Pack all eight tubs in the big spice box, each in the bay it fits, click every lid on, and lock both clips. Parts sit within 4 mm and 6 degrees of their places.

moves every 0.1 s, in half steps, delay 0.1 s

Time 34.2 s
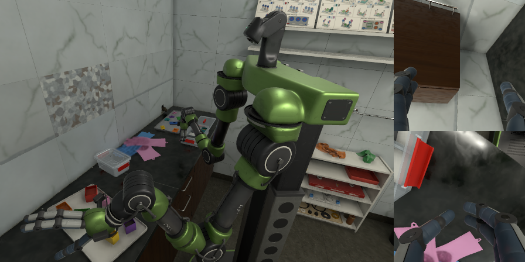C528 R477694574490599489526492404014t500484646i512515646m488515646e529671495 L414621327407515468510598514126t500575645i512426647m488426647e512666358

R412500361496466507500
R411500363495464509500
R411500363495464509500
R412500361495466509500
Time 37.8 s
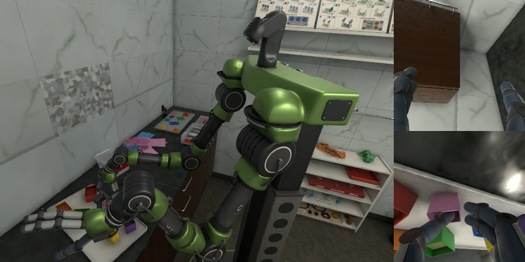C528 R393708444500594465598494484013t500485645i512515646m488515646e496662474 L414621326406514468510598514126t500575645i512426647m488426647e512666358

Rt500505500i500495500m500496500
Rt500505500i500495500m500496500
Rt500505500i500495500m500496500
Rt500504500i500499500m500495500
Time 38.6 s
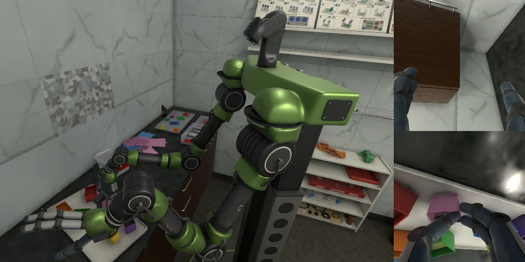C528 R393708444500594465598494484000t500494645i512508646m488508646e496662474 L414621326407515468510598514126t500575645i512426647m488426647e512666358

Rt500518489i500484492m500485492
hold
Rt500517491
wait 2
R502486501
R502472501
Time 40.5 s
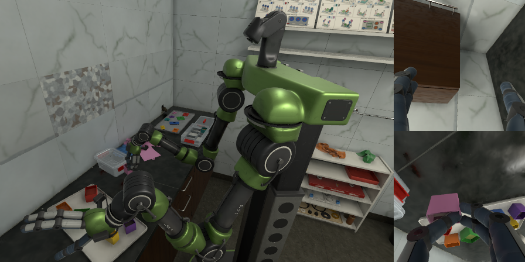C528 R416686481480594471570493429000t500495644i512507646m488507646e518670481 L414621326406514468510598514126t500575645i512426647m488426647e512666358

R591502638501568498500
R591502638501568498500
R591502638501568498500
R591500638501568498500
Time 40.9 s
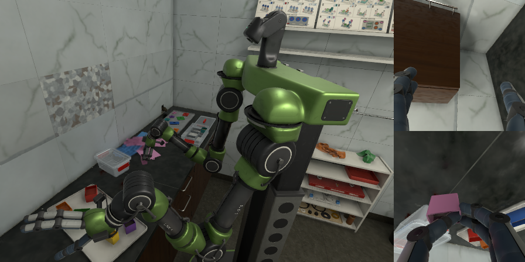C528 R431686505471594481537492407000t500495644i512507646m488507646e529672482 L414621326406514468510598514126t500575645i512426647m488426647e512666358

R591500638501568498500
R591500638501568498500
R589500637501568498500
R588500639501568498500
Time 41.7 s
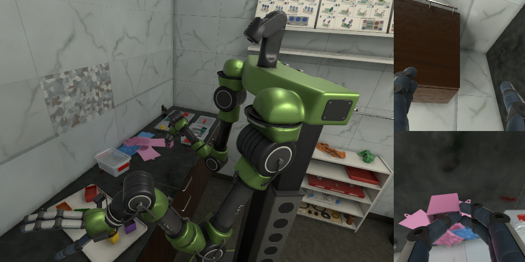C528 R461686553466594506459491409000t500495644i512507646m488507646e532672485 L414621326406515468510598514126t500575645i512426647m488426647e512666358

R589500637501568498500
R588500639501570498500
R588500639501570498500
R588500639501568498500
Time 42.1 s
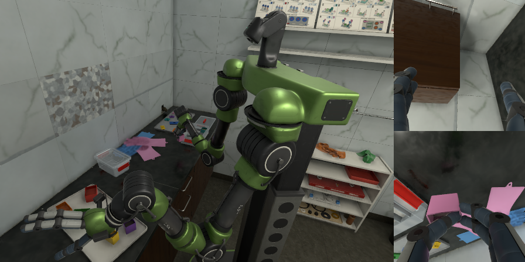C528 R475686577471594518427491433000t500495644i512507646m488507646e527671495 L414621327406515468510598514126t500575645i512426647m488426647e512666358

R588500639501568498500
R588498639501568498500
R588498639500568500500t500524485
R589498637500568500500
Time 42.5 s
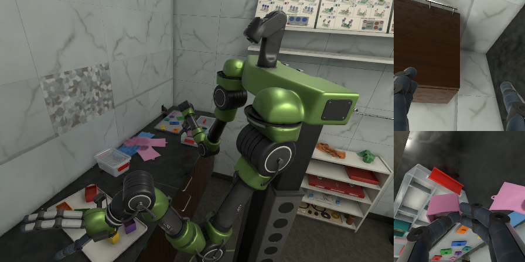C528 R490686601481594528406491467000t500495644i512507646m488507646e522666510 L414621327406515468510598514126t500575645i512426647m488426647e512666358

R587500636500568500500
R585502633501566498500
R577506617501558498500
R564510596500548500500
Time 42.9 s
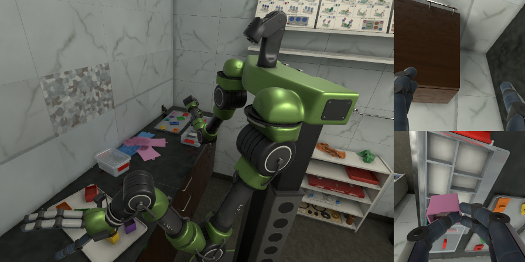C528 R505687625493594532401491507000t500495644i512507646m488507646e520656530 L414621327406514468510598514126t500575645i512426647m488426647e512666358

R544512565500534500500
R527512538500522500500
R515508515
R507502504t500522487i500479489m500481490
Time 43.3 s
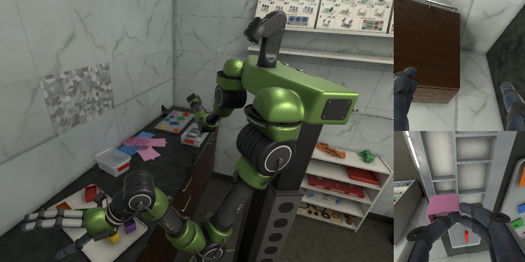C528 R514689639501595532405491530000t500495644i512507646m488507646e520645544 L414621327406514468510598514126t500575645i512426647m488426647e512666358

Rt500516492i500484492m500485493
R503498499
hold
hold
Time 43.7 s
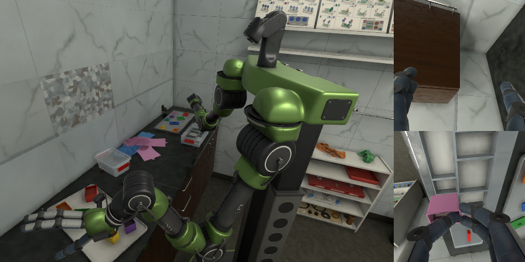C528 R514690640502595532406491532000t500494644i512507646m488507646e520645545 L414621327407515468510598514126t500575645i512426647m488426647e512666358

R502506496
R502518496501498503500
R504538497498496504500
R504552497498496504500
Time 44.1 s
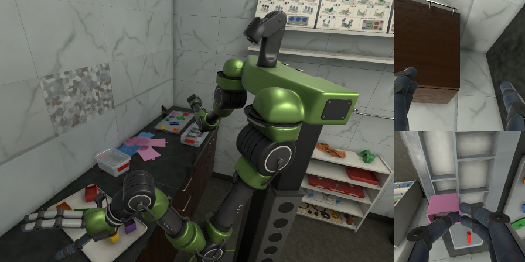C528 R514692640501595532405491531000t500494644i512507646m488507646e520645544 L414621327407515468510598514126t500575645i512426647m488426647e512666358

R504562497
R504564497
R504554497
R504540497t500519489i500482490m500483491
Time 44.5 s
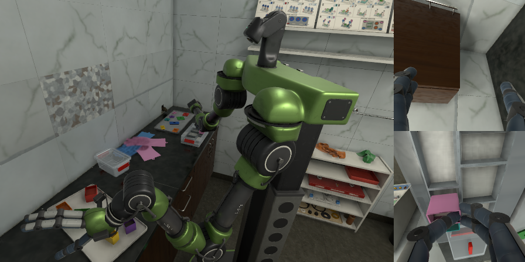C528 R514703640500595531405490530000t500494644i512507646m488507646e521645544 L414621327406514468510598514126t500575645i512426647m488426647e512666358

R502528496t500522487i500480489m500481489
R501518498t500515492i500486493m500486493
R501510498t500505498i500495498m500495498
Rt500499500i500501500m500501500
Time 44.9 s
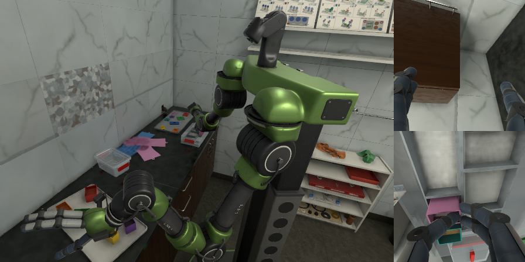C528 R514708640500595531405490530000t500494644i512507646m488507646e521645544 L414621327406514468510598514126t500575645i512426647m488426647e512666358

Rt500498500i500502500m500502500
Rt500497500i500503500m500503500
Rt500496500i500504500m500504500
Rt500492501i500505500m500505500
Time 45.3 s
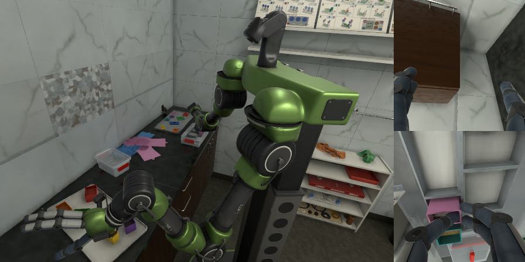C528 R514708640500595532405490530001t500492644i512510646m488510646e521645544 L414621327407515468510598514126t500575645i512426647m488426647e512666358

Rt500491501i500503500
Rt500490502i500502500m500502501
Rt500492502
Rt500493502
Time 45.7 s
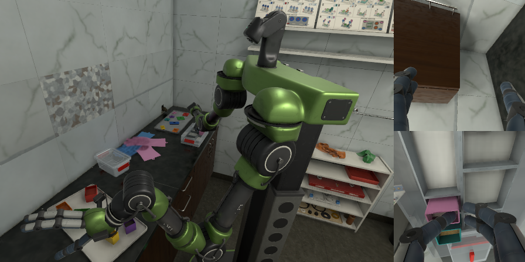C528 R514708640500595532405490530011t500486644i512514646m488514646e521645544 L414621327407515468510598514126t500575645i512426647m488426647e512666358

Rt500494502
R504502497
Rt500495502
hold
Rt500496502
hold
Rt500497502
R504500497
R504490497t500497502
R504470497t500498502
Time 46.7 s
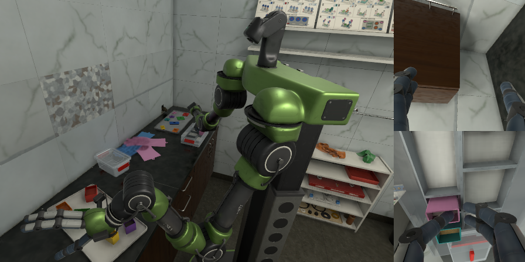C528 R514708640500595532405490530014t500483646i512514646m488514647e521645544 L414621327407515468510598514126t500575645i512426647m488426647e512666358

R503438499t500499501
R498412492t500503499
R485400478499502502500t500503498
R464404458501502503500t500503498
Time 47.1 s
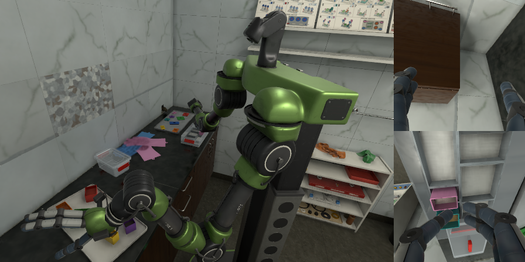C528 R514697639500595532405490530015t500482647i512514646m488514647e521646544 L414621327406514468510598514126t500575645i512426647m488426647e512666358

R437420436513494505500
R413440414525486504500
R397460396532482508500
R390472383534484512500
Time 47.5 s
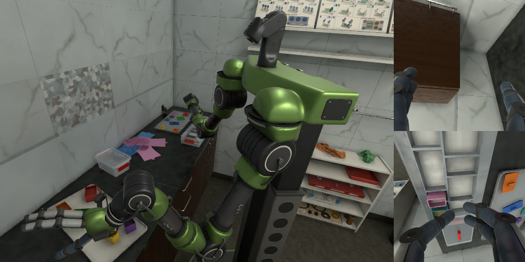C528 R505685631497593538405486526013t500484645i512514646m488514647e518652535 L414621327407514468510598514126t500575645i512426647m488426647e512666358

R388484380531486519500
R389490378528488524500
R388492380521492532500
R388494380517496539500
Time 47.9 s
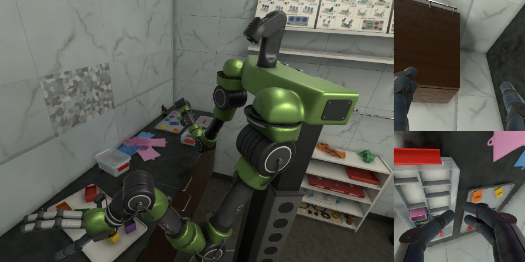C528 R483681608483582555405471513013t500484645i512514646m488514647e518663515 L414621327407515468510598514126t500575645i512426647m488426647e512666358

R389496378511500547500
R391498377503504554500m500501500
R391498377492510561500
R394498376483516566500
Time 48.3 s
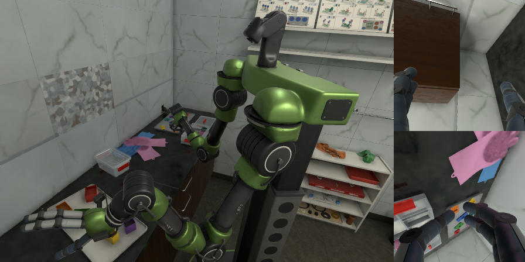C528 R463680587462570560417446512013t500484645i512514646m488514647e521669500 L414621327407515468510598514126t500575645i512426647m488426647e512666358

R395498375469522570500
R395500375457526567500
R394500376443528562500
R394500376434528555500
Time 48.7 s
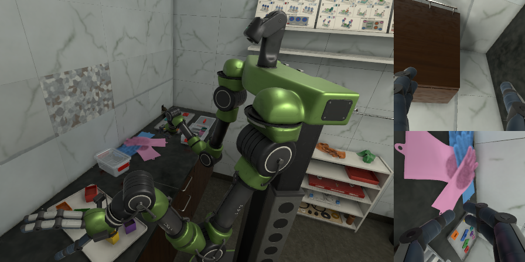C528 R444680566444562555447422533013t500484645i512514646m488515647e525671492 L414621327407515468510598514126t500575645i512426647m488426647e512666358

R393500378428528545500
R393500378425526532500
R394500376426520519500
R393500374430514507500t500499500i500501500
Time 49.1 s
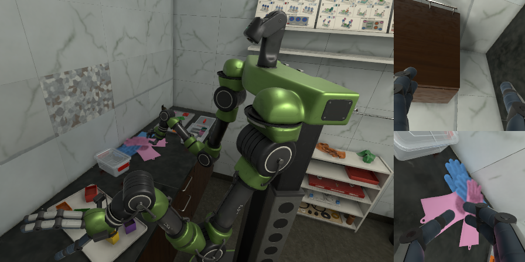C528 R426680544436567539474434570013t500484645i512514646m488515647e522670492 L414621327407515468510598514126t500575645i512426647m488426647e512666358

R397502371438506496500
R397502371445502488500
R398502369454498480500
R398504369463494475500
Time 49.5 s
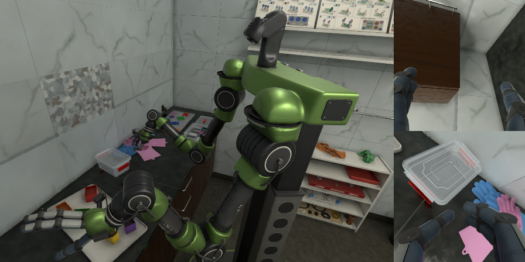C528 R410681525439577519477460589015t500484645i512515646m488515647e510667494 L414621327407515468510598514126t500575645i512426647m488426647e512666358

R399504368471490473500
R400506366480486471500
R401506364486484467500
R403508365490484467500
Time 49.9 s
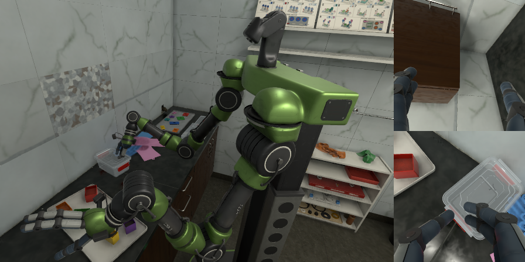C528 R391682499454589500467483593015t500483645i512515646m488515647e492659494 L414621327407515468510598514126t500575645i512426647m488426647e512666358

R404510366492486473500
R406518371494492481500
R412534382495500493500
R423552399495506502500
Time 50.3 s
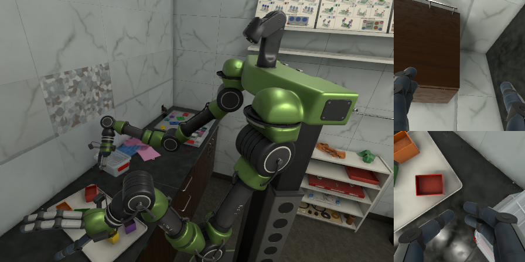C528 R374685476469595494458492590015t500483645i512515646m488515647e472645488 L414621326407515468510598514126t500575645i512426647m488426647e512666358

R445572429496508507500
R467578459
R487568486
R497548496
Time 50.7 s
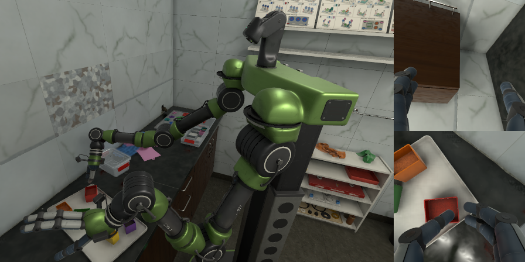C528 R365697464467594493461493592015t500483645i512515646m488515647e463635482 L414621326407515468510598514126t500575645i512426647m488426647e512666358

R502526501
R504510502
hold
hold
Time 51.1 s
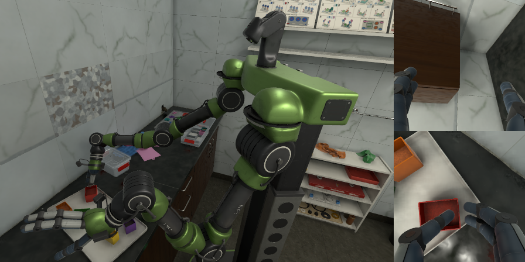C528 R364702464466594493462493592015t500483645i512515646m488515647e462634482 L414621326407515468510598514126t500575645i512426647m488426647e512666358

hold
R504510500500502500500
R506520501
R507530499499502502500
R504530500
